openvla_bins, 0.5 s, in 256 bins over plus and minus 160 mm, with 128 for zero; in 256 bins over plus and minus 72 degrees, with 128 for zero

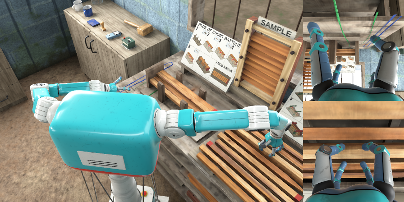R 607 250 1407, 5 70 72, 14 -72 69, 56, tips 0 -35 123, 35 0 123, 0 35 123, -35 0 123. L -182 -59 1706, 65 9 75, -75 20 63, 100, tips 0 57 123, 90 0 114, 0 -57 123, -90 0 114. Base. Camera 2093, -6 -70 -71

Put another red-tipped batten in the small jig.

126 137 133 128 128 128 114 128 128 128 128 128 128 128 128 128 128 128 128 128 128 128 128 128 128 202 128 128 128 128 128 128 128 128 128 128 128 128 128 128 128
